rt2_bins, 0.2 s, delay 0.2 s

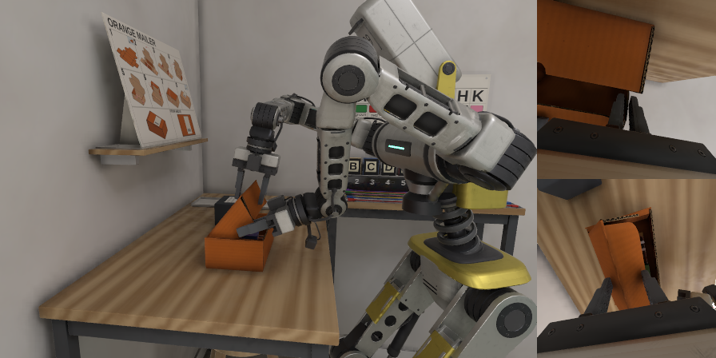R 453 -95 147, 19 -5 -98, -95 26 -20, 51. L 473 13 96, 89 -25 -38, 28 96 2, 10. Base. Camera 505 743 349, -12 -98 -18, -99 12 1

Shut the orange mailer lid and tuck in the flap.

0 128 128 128 128 128 128 138 115 137 135 129 132 126 231 128 128 128
